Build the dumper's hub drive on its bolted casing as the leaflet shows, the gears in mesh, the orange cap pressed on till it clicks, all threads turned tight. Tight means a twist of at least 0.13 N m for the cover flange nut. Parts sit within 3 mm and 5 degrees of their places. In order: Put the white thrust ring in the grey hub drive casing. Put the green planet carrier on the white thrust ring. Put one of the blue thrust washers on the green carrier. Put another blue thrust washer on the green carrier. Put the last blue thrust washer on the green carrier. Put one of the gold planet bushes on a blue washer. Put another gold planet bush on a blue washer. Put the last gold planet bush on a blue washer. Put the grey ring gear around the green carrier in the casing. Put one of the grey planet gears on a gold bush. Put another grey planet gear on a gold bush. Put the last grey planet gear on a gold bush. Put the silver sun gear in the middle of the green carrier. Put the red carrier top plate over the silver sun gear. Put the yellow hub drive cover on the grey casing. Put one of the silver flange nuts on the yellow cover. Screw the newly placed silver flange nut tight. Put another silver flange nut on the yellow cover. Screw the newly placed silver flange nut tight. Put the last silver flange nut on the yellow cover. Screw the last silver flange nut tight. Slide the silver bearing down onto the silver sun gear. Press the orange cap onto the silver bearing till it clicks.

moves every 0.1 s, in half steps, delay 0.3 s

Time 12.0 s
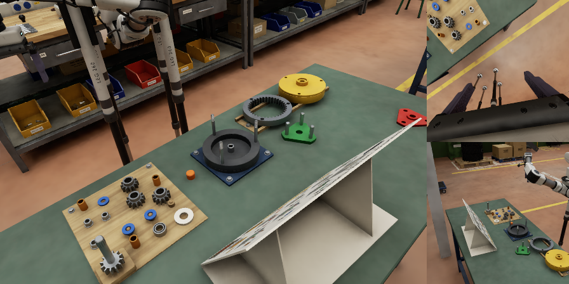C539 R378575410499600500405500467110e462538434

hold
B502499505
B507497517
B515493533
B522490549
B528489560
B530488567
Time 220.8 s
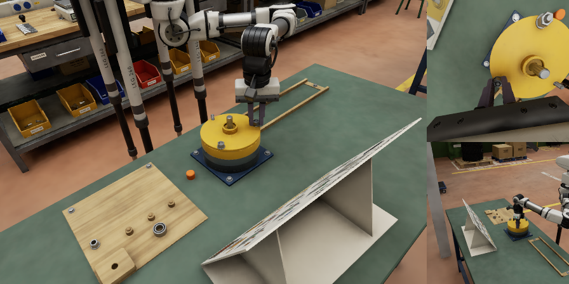C539 R524621418499600500400499507016e554576502

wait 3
R500500500500500500510
R500500500500500500508
hold
hold
R500500500500496500500
R498500499499460502500
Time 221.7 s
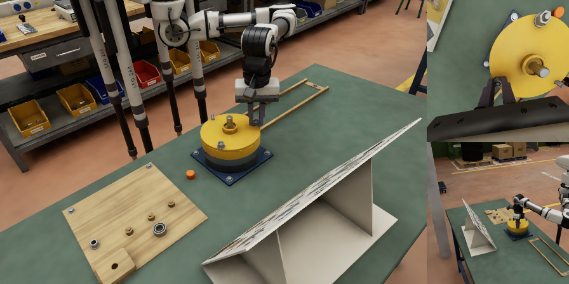C539 R524621418499600500400499508020e554576502

R499500497499414502500
R501500498502388501500
R500500500502380501500
R500500500500380500500
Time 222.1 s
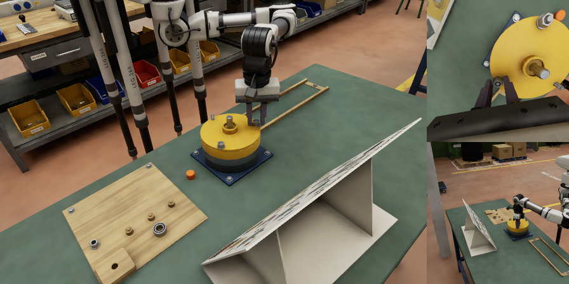C539 R524621418499600500400499497024e554576502

R500500500501380498500
R500500500502378501500
R500500500502378501500
R500500500500380500500
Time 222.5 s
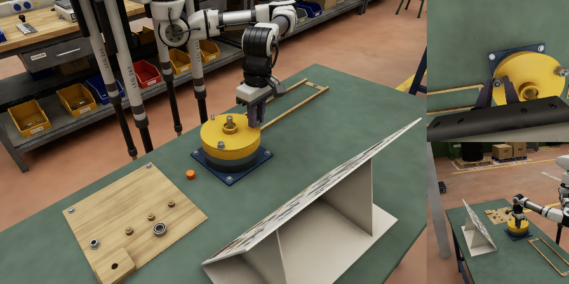C539 R524621418499600500435499424024e554573502

R500500500500380500500
R499500502500378500500
R500500500500378500500
R500500500500380500500
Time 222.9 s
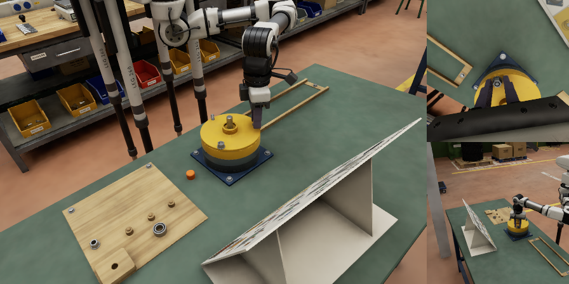C539 R524621418499600500527500404024e554568503

R502500501502380501500e497482501
R500500500502380501500
R500500500503378499500
R500500500501378498500
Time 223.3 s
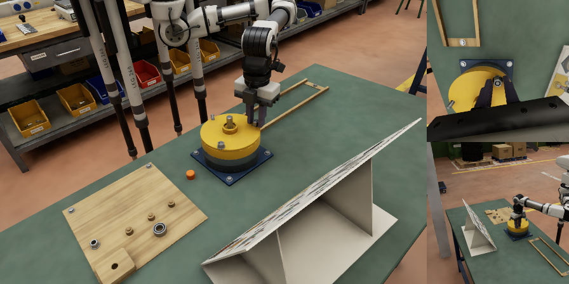C539 R524621418499600500586501449024e553565503

R500500500500380500500
R500500500500380500500
R502498501500380500500
R500500500500380500500
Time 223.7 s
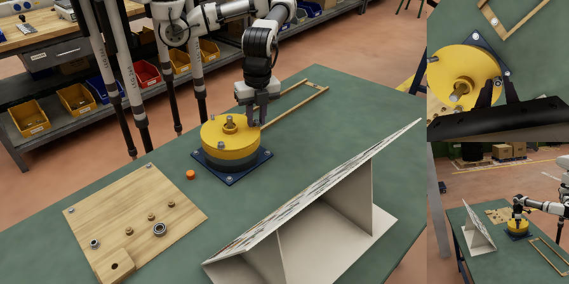C539 R524621418499600500594501534024e552560503

R500500500502378501500e494474500
R500500500502378501500
R500500500501382498483
R500500500501420498500
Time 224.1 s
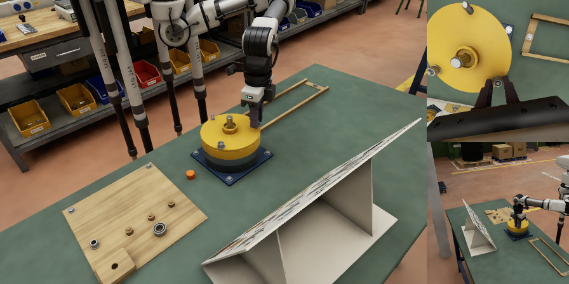C539 R524621418498600500535501594024e551554504

R500498500500466500500
hold
hold
R501500498500500500500
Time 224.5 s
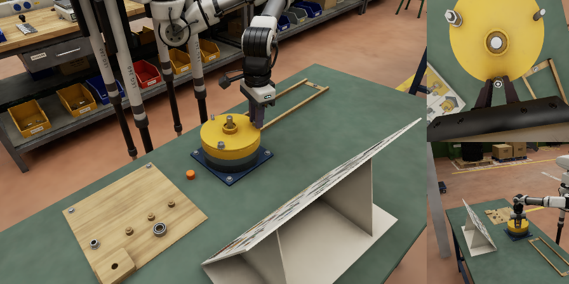C539 R524621418499600500460500592024e549548503

hold
hold
R501500498500548500500
R501500498500596500500
R501500498498620499500e512540502
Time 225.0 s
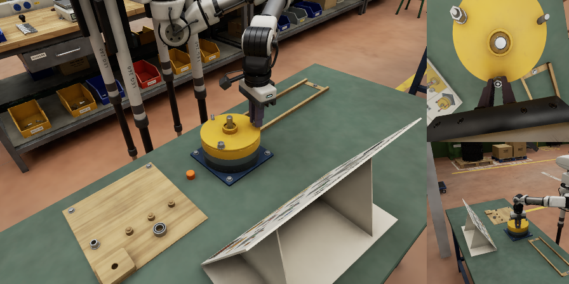C539 R524621418499600500457499590016e549547503

R501500498497622501500
R501500498499624502500
R501500498497622501500
R501502498497622501500
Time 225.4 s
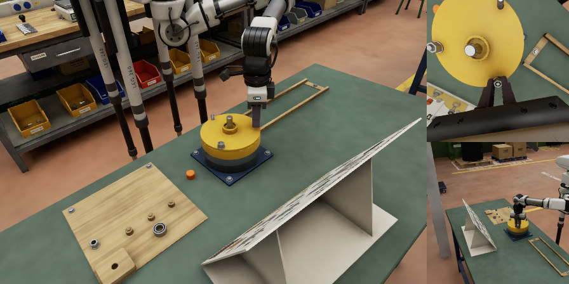C539 R524621418499600500520500598016e550552503

R501502498497622501500e506534500
R501502498497622501500
R499502497499622502500
R499502497499622502500
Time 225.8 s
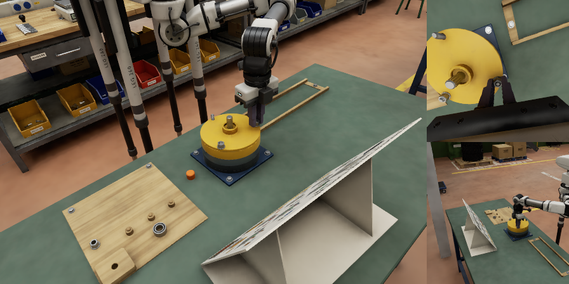C539 R524621418499600500593501538016e552560503

R499502497497622501500e504532499
R499502497499622502500
R499502497499622502500
R499502497499622502500
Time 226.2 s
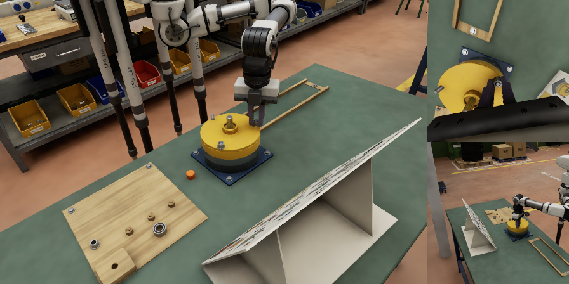C539 R524621418499600500593501463016e553563503

R499502497499622502500
R499502497499622502500e503524499
R499502497499622502500
R499502497499622502500
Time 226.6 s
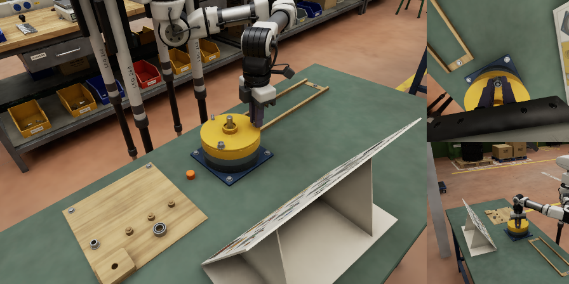C539 R524621418500600500531500405016e553568502

R499502497499622502500
R498502499499622502500e501522498
R498502499499622502500
R498502499499620502500
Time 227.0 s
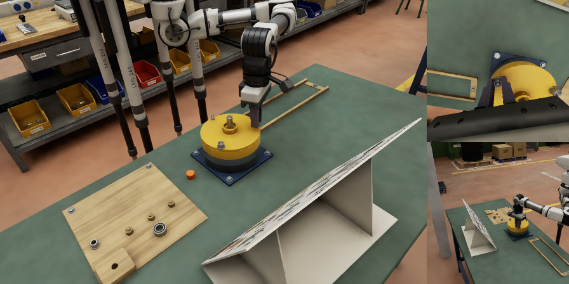C539 R524621418500600500447500415016e554572502

R498502499499612502500
R498502499499572502500
R498502499501530503500
hold
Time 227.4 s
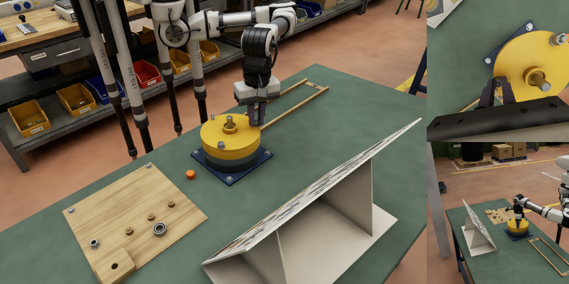C539 R524621418499600500401499485016e554575502

hold
R498502499500500500510
R498502499500500500508
hold
hold
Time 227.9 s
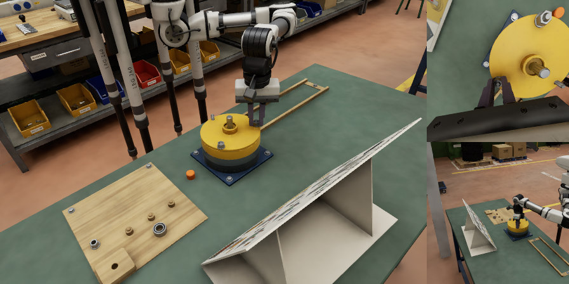C539 R524621418499600500400499508016e554576502

R500500500499490502500
R500498500500450500500
R502498501500408500500e499496497
R500500500500384500500
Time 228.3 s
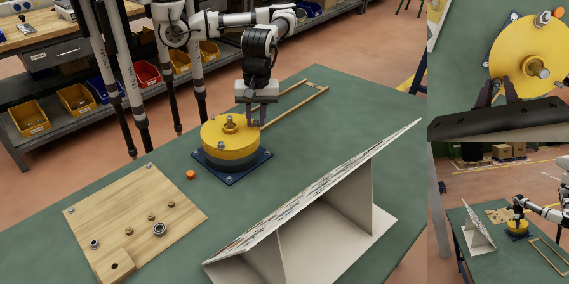C539 R524621418499600500400499508024e554576502

R500502500500380500500
R500500500502380501500
R502500501502378501500
R500500500500378500500
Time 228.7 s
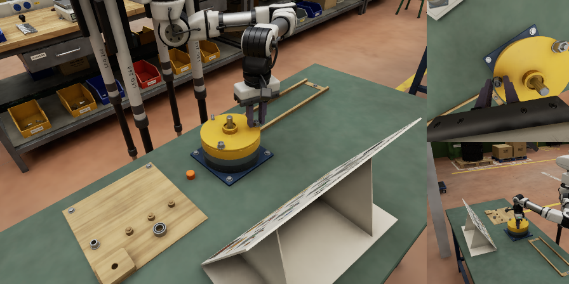C539 R524621418499600500411499454024e554575502

R500500500500380500500
R500498500502380501500
R500500500502378501500
R500500500501378498500
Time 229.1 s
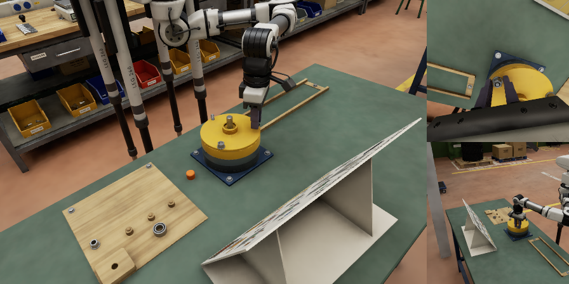C539 R524621418499600500478499402024e554572502

R500500500501380498500
R500500500500380500500
R500500500500380500500
R500500500500378500500
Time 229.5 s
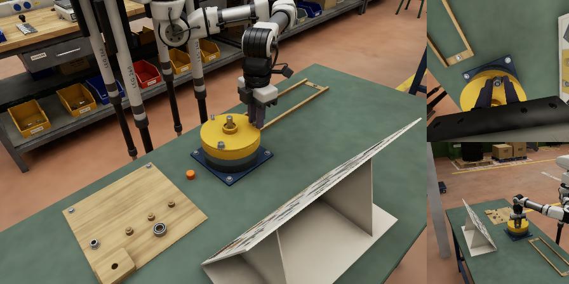C539 R524621418499600500561501421024e553568503

R500500500500378500500
R500500500500380500500
R502500501500380500500
R502500501500380500500
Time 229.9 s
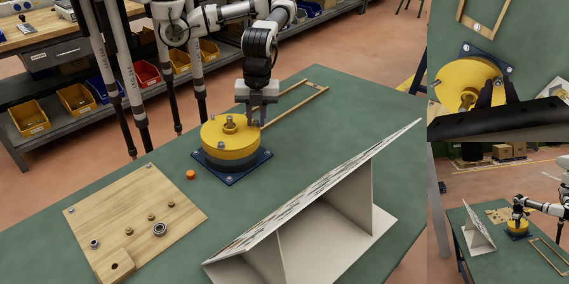C539 R524621418499600500600501507024e553561503

R500498500502378501500e494476498
R500498500502378501500
R500500500500380500500
R500500500500380500500
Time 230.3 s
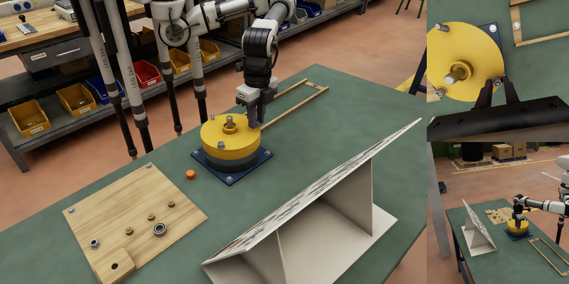C539 R524621418499600500568501573024e552557504

R500500500501388498483
R500500500502428501500
R500500500500472500500
hold
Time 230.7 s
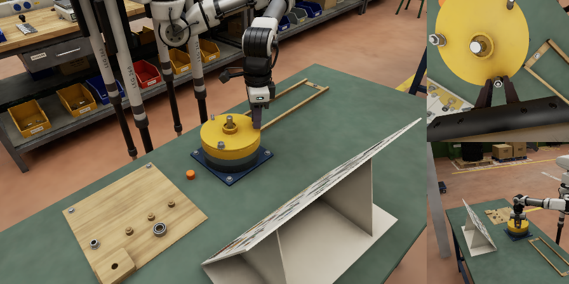C539 R524621418498600500487500599024e550551504

R503500499500500500500
hold
hold
hold
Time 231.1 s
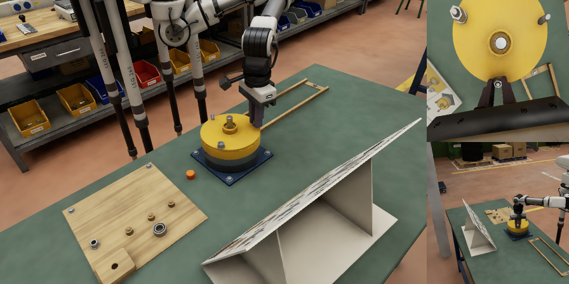C539 R524621418499600500456499590016e549548503

R501500498500550500500
R501500498498598499500e510532501
R501500498498620499500
R501500498498622499500
R501500498498622499500
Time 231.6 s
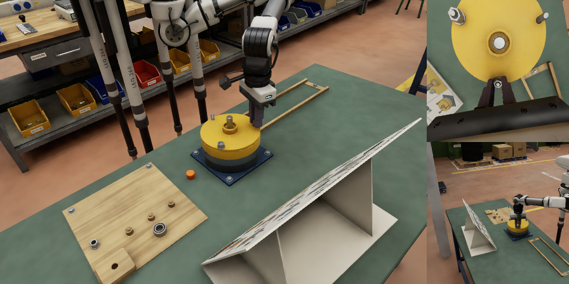C539 R524621418498600500467499594016e549549503

R501500498497622501500e508538501
R501500498497622501500
R501500498497624501500
R501500498497624501500
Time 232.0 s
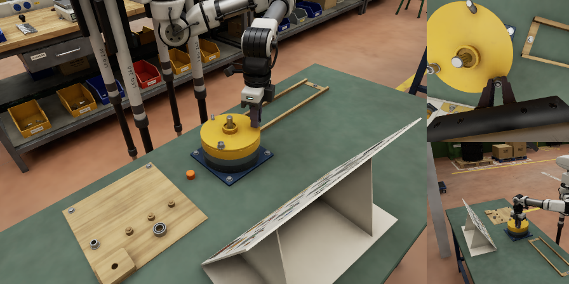C539 R524621418499600501550500586016e551556503

R499500497497622501500
R499500497499622502500e505532497
R499500497499622502500
R499500497499622502500
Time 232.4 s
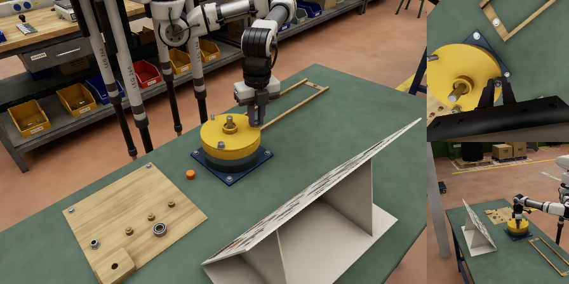C539 R524621418499600500599501517016e553562503

R499500497499622502500
R499500497499622504500
R499500497499622504500
R499500497499622502500
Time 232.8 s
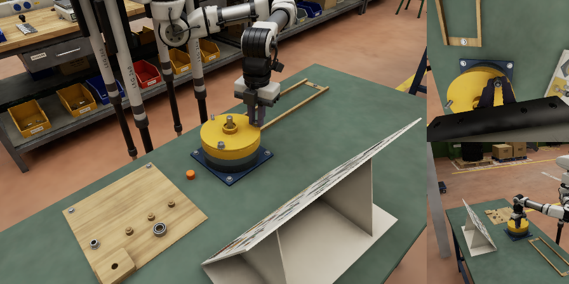C539 R524621418500600500576501435016e553567503

R499500497499624502500e502528494
R499500497499624502500
R498500499499622502500
R498500499497622501500
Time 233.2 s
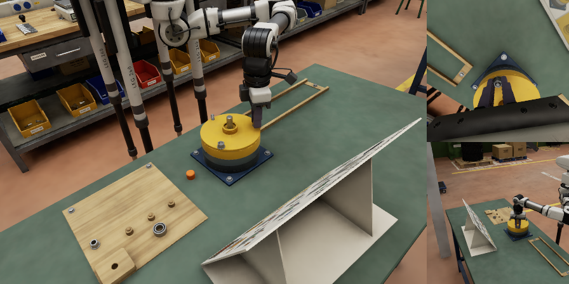C539 R524621418499600500500500400016e554570503

R498502499499622502500
R498502499499622502500
R498502499499614502500
R498500499499572502500
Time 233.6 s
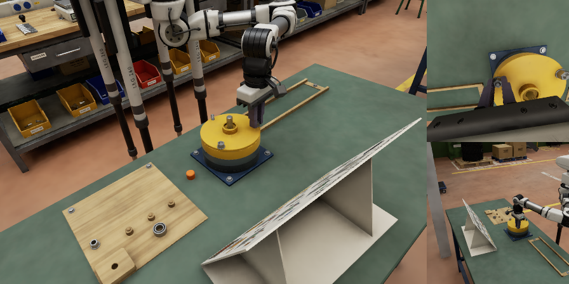C539 R524621418499600500423499437016e554574502

R498500499499528502500
hold
hold
R498500499499500502510
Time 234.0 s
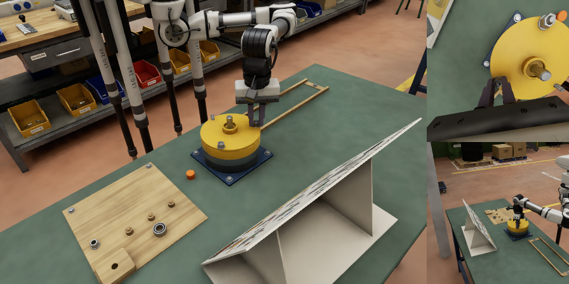C539 R524621418499600500400499507016e554576502

R498500499499500502508
hold
hold
R500500500499492502500
R502500501500450500500e500506500
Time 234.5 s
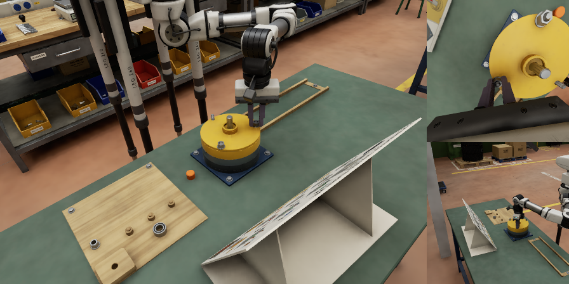C539 R524621418499600500400499508019e554576502

R502500501500406500500
R500500500500384500500
R500500500502380501500
R500500500502380501500
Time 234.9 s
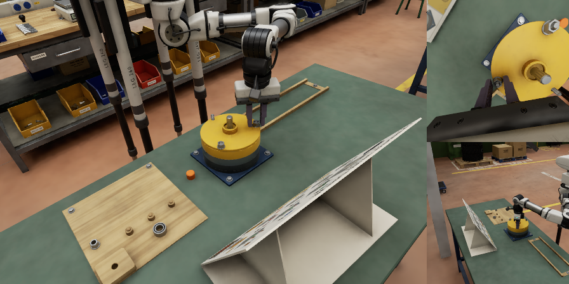C539 R524621418499600500401499484024e554577502

R500500500503380499500
R500500500501380498500
R500500500500380500500
R500500500500378500500
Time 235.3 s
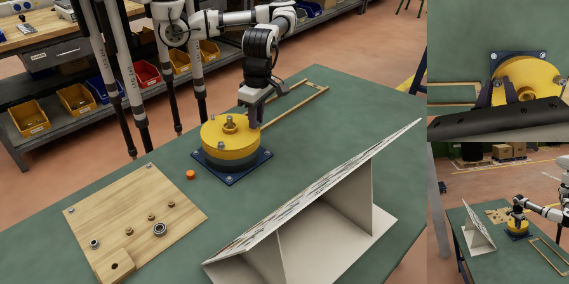C539 R524621418499600500457500410024e554573502

R500500500500378500500
R500500500500380500500
R502500501500380500500
R500500500500378500500
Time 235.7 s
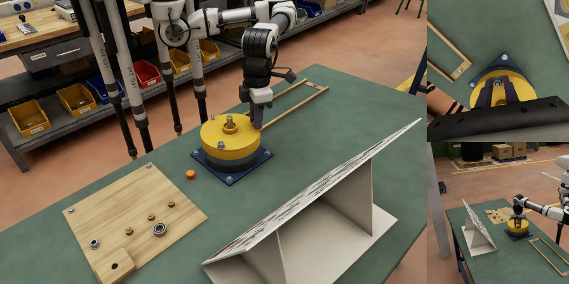C539 R524621418499600500532500405024e554570502

R500500500502378501500
R500500500502380501500
R500500500500380500500
R500498500501380498500
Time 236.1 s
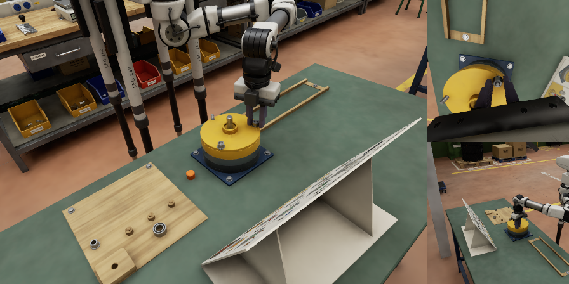C539 R524621418499600500596501474024e553565503

R500500500500378500500
R500500500500378500500
R500500500500380500500
R500498500502380501500e494476498
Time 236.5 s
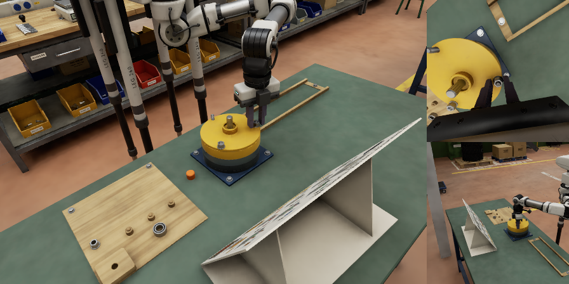C539 R524621418499600500588501547024e552561503

R502500501502380501500
R500500500500378500500
R500500500501386498483
R500500500500428500500
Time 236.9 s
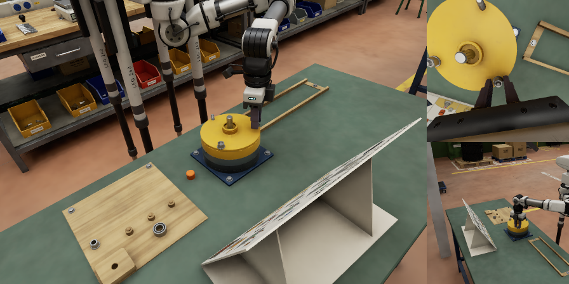C539 R524621418498600500520500598024e551555503

R500500500500472500500
hold
hold
hold
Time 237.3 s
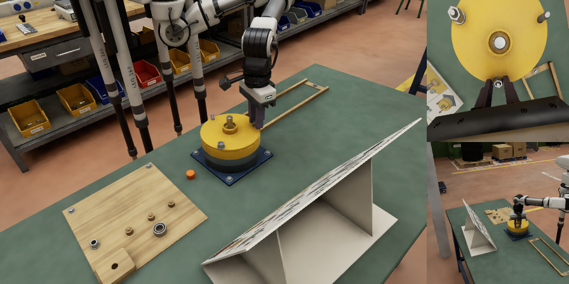C539 R524621418499600500457500590024e550550503

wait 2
R501500498500546500500
R501500498500592500500
R501500498500614500500e511536499
R501500498500616500500
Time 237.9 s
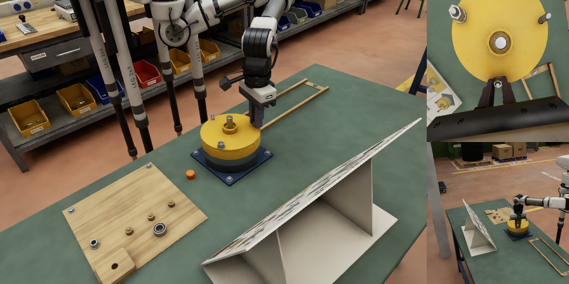C539 R524621418499600500457500590016e550549503

R501500498500616500500
R501500498499616502500
R501500498499616502500
R501500498499616502500e506532500
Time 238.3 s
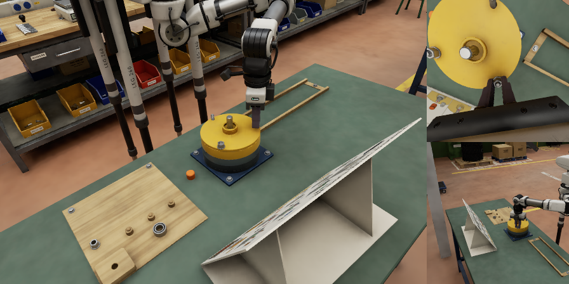C539 R524621418499600500527500596016e551555503

R501500498497616501500
R499500497497616501500
R499500497497616501500
R499500497497616501500
